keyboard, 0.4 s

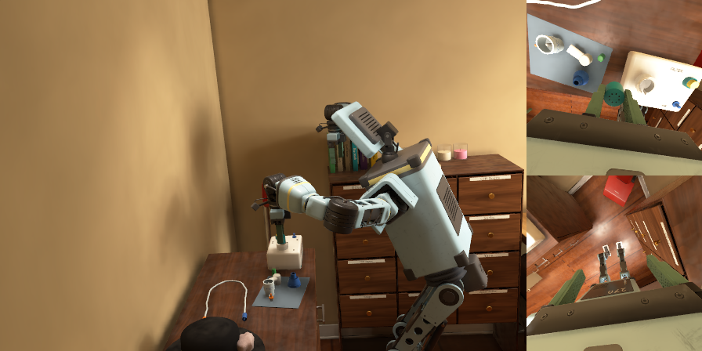R 285 516 2173, 0 100 0, 43 0 90, 110. L -2 689 1714, 1 100 -1, 14 1 99, 32. Base. Camera 837, -2 25 97, 100 10 0

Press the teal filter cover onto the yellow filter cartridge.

L> a12 r2 w95 q1 x6
